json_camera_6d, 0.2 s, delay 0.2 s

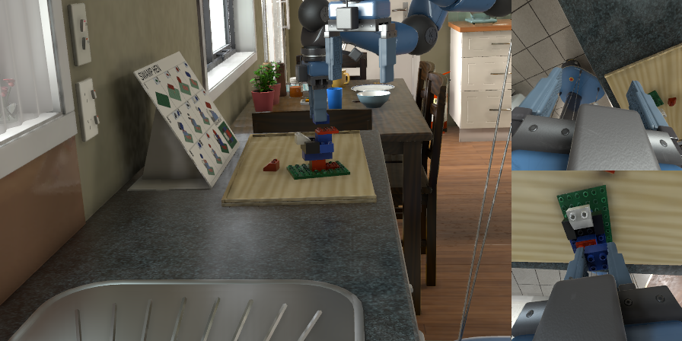R 141 -127 1623, 5 96 26, -13 -25 96, 30. L 179 -165 1226, 6 96 26, -75 -13 65, 94. Base. Camera 1342, -6 -96 -26
{"right": {"position": [0.141, -0.127, 1.623], "rotation": [-0.990, 0.084, -0.117, -0.135, -0.252, 0.958], "gripper": 0.030}, "left": {"position": [0.179, -0.165, 1.226], "rotation": [-0.661, 0.229, -0.714, -0.748, -0.130, 0.651], "gripper": 0.094}, "base": [0.000, 0.000, 0.000]}

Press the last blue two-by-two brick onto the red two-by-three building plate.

{"right": {"position": [0.145, -0.119, 1.609], "rotation": [-0.990, 0.084, -0.117, -0.135, -0.247, 0.960], "gripper": 0.000}, "left": {"position": [0.179, -0.165, 1.227], "rotation": [-0.661, 0.229, -0.714, -0.748, -0.130, 0.651], "gripper": 0.094}, "base": [0.000, 0.000, 0.000]}
